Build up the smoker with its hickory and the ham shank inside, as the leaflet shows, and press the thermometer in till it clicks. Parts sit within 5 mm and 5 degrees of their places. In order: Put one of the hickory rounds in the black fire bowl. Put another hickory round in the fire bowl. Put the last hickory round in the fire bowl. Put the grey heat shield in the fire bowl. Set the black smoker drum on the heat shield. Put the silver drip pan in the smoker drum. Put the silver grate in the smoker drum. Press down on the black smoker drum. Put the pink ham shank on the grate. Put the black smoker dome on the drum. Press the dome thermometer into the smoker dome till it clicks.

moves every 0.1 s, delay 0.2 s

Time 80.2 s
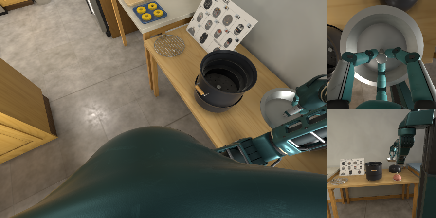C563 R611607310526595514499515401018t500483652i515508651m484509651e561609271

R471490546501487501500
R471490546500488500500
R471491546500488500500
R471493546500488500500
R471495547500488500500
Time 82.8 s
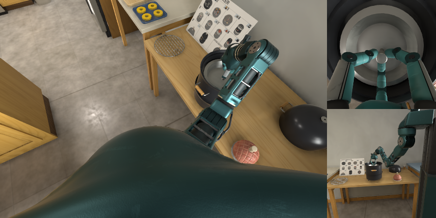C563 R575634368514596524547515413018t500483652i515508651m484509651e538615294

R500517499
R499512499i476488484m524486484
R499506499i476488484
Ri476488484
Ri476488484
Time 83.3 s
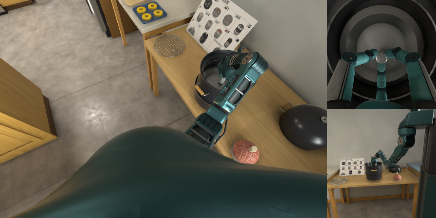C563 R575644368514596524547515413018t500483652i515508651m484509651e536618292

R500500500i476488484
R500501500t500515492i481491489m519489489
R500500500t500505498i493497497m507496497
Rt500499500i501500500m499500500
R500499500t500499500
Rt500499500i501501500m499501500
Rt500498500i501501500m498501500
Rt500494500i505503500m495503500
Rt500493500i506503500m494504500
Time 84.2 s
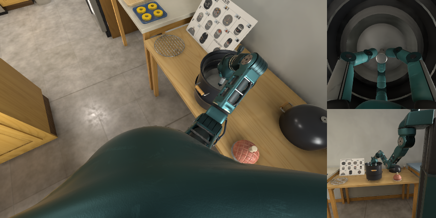C563 R575644368514596524547515413024t500480652i517510652m482511652e536618292

Rm496502500
R500498500i503502501m498501501
R500489500t500493500i506504501m495503501
R500478500t500488500i511506500m490506500
R500473501t500484500i514508500m486508500
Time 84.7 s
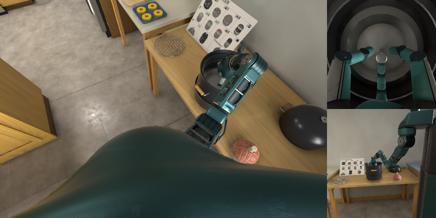C563 R575642368514596524547515413039t500472652i524514652m476514652e537617293

R500472500t500483500i515509500m485509500
R500472500t500483500i516509500m484509500
R500472500t500487500i512507500m488507500
R498472501500501500500t500493500
R495472503500502501500
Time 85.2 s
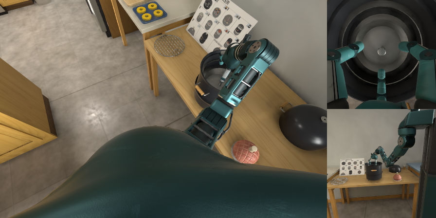C563 R575629368514596524547515413086t500448652i544525653m456525653e539613296

R488476507502507502500
R481482510504511502500
R477488511506514503500
R477491511506515503500
R480494510505513503500
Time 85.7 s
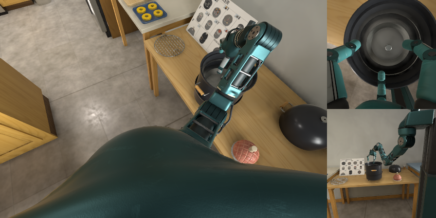C563 R568616371514595527533521408095t500444652i548528652m451528653e537610301

R483495509504509503500
R490498505
R496499502501501500500
hold
hold
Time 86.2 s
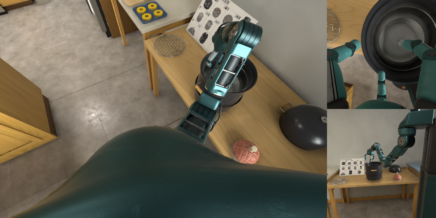C563 R561614375515594530519527406095t500444652i548528652m451528653e532612302

hold
B505500502
B515500504
B526500508
B536500511
B546501515
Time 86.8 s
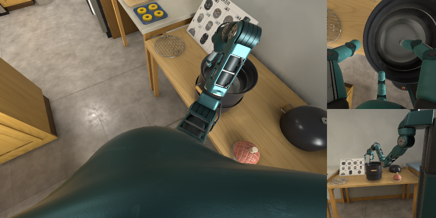C563 R560614376515594531519528406095t500444652i548528652m451528653e531613303

B554501517
B561501518
B565501519
B568501521
B570502522
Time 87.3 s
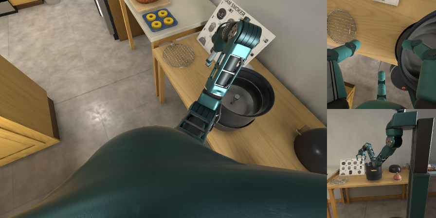C563 R561614375515594531519527406095t500444652i548528652m451528653e532612302

B570502521
B568501520
B563501517
B558501518
B551501516
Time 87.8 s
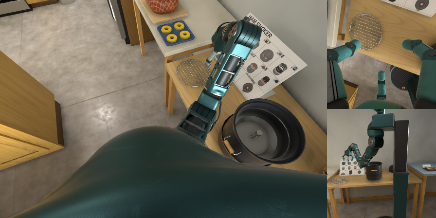C563 R561614375515594530519527406095t500444652i548528652m451528653e531612305

B543501512
B533500509
B523500506
B512500504
hold
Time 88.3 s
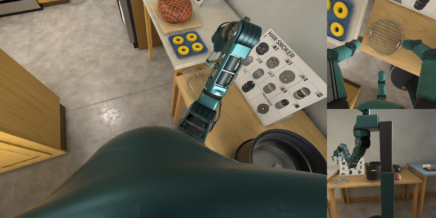C563 R561615375515594530519527406095t500444652i548528652m451528653e532612302

hold
hold
hold
hold
R496514502499502502500
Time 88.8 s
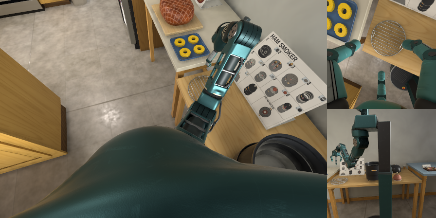C563 R561614375515594530519527406095t500444652i548528652m451528653e532612302

R493528502497504503500
R492540503495507505500
R492545503494509506500
R493549503493510507500
R495550503492511507500
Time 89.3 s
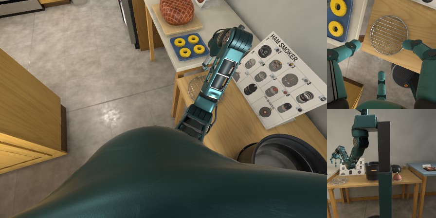C563 R558624376512596526513524404095t500444652i548528652m451528653e529616300

R497549502491512506500
R497549502491512506500
R498548502492511505500
R499546501493509504500
R500538500495507502500
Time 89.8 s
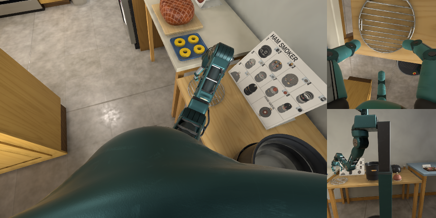C563 R556650377504600509491509401095t500444652i548528652m451528653e525619299

R500527500497505501500
R500514500
hold
hold
hold
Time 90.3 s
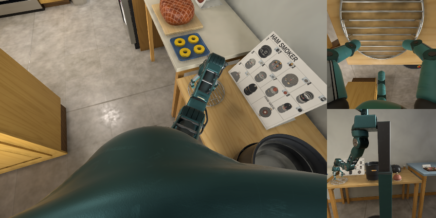C563 R555668377500600500479500402095t500444652i548528652m451528653e524618300

R500511500
R500523500
R500529499
R500528499
R500523500
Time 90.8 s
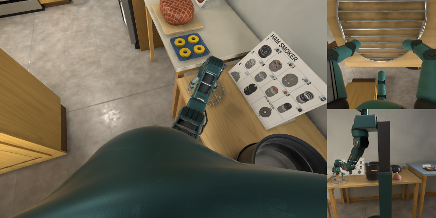C563 R555674377500600500479500402095t500444652i548528652m451528653e524618300

R500517500
R500508500
R500503500
hold
hold
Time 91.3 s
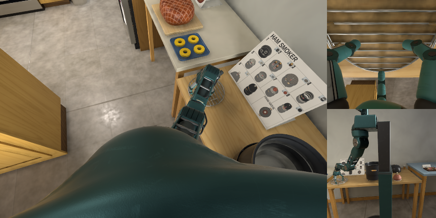C563 R555683376500600500479500402095t500444652i548528652m451528653e524618300

Rt500489500i510506500
Rt500489501i512507500
Rt500479497i520512496
Rt500474493i522513493
Rt500477493i522512492
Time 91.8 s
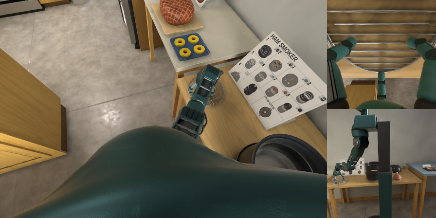C563 R556683376500600500479500402110t500433653i558534653m451528653e524618300

Rt500484495i516509493
Rt500489496i512507494
Rt500488495i513507493
Rt500484491
Rt500483490i514508492
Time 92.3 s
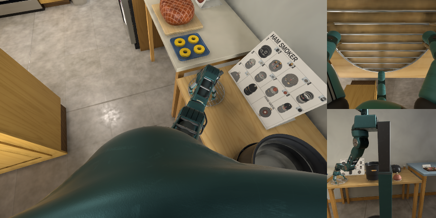C563 R556683377500600500479500402142t500409647i578545647m451528653e524618300

Rt500483489
Rt500483489i516509490
R499498501t500481488
R499485502
R500468505501498500500
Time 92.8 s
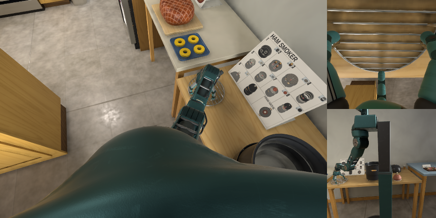C563 R556683376501600499479499402141t500408645i576544649m451528653e524618300

R502454508501497500500
R501446511500495500500
R501444513500495500500
R501444514500494500500
R501445514500494500500
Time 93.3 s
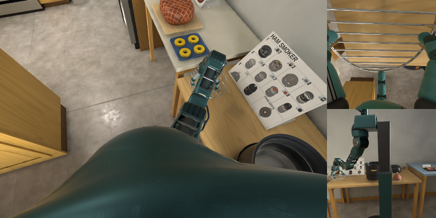C563 R556663380500600500484500401141t500405644i574543650m451528653e525615303

R501445515500493500500
R500446514500493500500
R500445514500494500500
R501446514500495500500
R501448513501495500500
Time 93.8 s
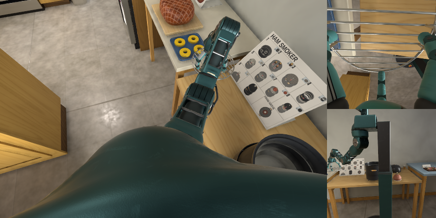C563 R556632388500600500497500400141t500405644i574543650m451528653e530598315

R500456511
R500467508501498499500
R500482504
hold
hold
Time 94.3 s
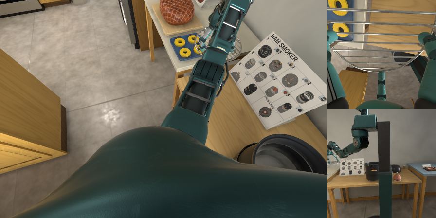C563 R556613393500600500502500400141t500405644i574543650m451528653e532584320

R500499500
hold
B496500499
B488500497
B479500495
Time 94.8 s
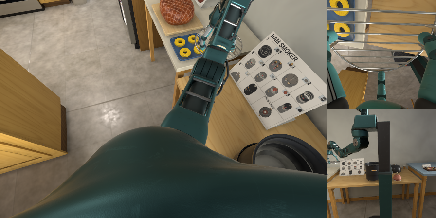C563 R556613393500600500502500400141t500405644i574543650m451528653e532583321

B471500493
B463500491
B455500490
B449501488
B443501487
